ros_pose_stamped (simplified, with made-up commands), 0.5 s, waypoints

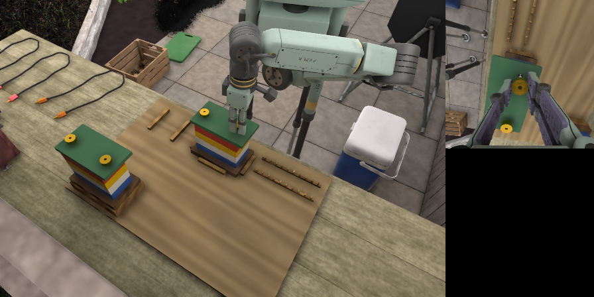R 513 -97 197, 0 0 -100, 99 -13 0, 25. Base. Camera 1076 -22 824, -59 -13 -80, -21 98 0
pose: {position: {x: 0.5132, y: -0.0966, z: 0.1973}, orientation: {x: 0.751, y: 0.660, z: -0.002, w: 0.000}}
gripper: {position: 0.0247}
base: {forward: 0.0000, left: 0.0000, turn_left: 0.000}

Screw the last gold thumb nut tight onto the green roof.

pose: {position: {x: 0.5144, y: -0.0905, z: 0.1844}, orientation: {x: 0.751, y: 0.660, z: -0.001, w: 0.000}}
gripper: {position: 0.0011}
base: {forward: 0.0000, left: -0.0001, turn_left: 0.000}
